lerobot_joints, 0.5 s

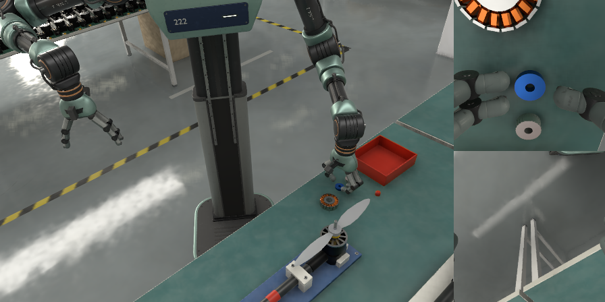R joints -19 80 136 69 -83 -45, 321 -352 294, 0 0 -100, 0 100 0, 126, tips 0 -75 146, 12 74 147, -12 74 147. L joints -17 23 94 22 -77 36, 315 364 13, 0 0 -100, -83 -56 0, 35, tips 0 28 129, 12 -23 130, -12 -24 131. Torso joints 889. Base. Camera 1121 46 868, -77 -3 -64, 4 99 -10
{"right_j1.pos": -19.3, "right_j2.pos": 79.9, "right_j3.pos": 135.6, "right_j4.pos": 69.3, "right_j5.pos": -83.5, "right_j6.pos": -45.0, "right_grip.pos": 100, "right_thumb_x.pos": 0.0, "right_thumb_y.pos": -74.9, "right_thumb_z.pos": 145.6, "right_index_x.pos": 11.5, "right_index_y.pos": 73.6, "right_index_z.pos": 146.7, "right_middle_x.pos": -11.5, "right_middle_y.pos": 73.6, "right_middle_z.pos": 146.7, "left_j1.pos": -16.8, "left_j2.pos": 22.6, "left_j3.pos": 94.0, "left_j4.pos": 22.2, "left_j5.pos": -77.1, "left_j6.pos": 35.6, "left_grip.pos": 27, "left_thumb_x.pos": 0.0, "left_thumb_y.pos": 28.1, "left_thumb_z.pos": 129.3, "left_index_x.pos": 11.5, "left_index_y.pos": -23.3, "left_index_z.pos": 130.4, "left_middle_x.pos": -11.5, "left_middle_y.pos": -23.7, "left_middle_z.pos": 130.5, "t1.pos": 889.0, "forward.pos": 0.0, "left.pos": 0.0, "turn_left.pos": 0.0}

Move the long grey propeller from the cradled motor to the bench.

{"right_j1.pos": -19.3, "right_j2.pos": 79.8, "right_j3.pos": 135.5, "right_j4.pos": 69.3, "right_j5.pos": -83.6, "right_j6.pos": -45.1, "right_grip.pos": 100, "right_thumb_x.pos": 0.0, "right_thumb_y.pos": -74.9, "right_thumb_z.pos": 145.6, "right_index_x.pos": 11.5, "right_index_y.pos": 73.6, "right_index_z.pos": 146.8, "right_middle_x.pos": -11.5, "right_middle_y.pos": 73.6, "right_middle_z.pos": 146.8, "left_j1.pos": -8.4, "left_j2.pos": 22.5, "left_j3.pos": 103.6, "left_j4.pos": 22.4, "left_j5.pos": -94.3, "left_j6.pos": 39.4, "left_grip.pos": 31, "left_thumb_x.pos": 0.0, "left_thumb_y.pos": 28.2, "left_thumb_z.pos": 129.2, "left_index_x.pos": 11.5, "left_index_y.pos": -27.8, "left_index_z.pos": 130.4, "left_middle_x.pos": -11.5, "left_middle_y.pos": -27.6, "left_middle_z.pos": 130.4, "t1.pos": 889.0, "forward.pos": 0.0, "left.pos": -0.1, "turn_left.pos": 0.0}
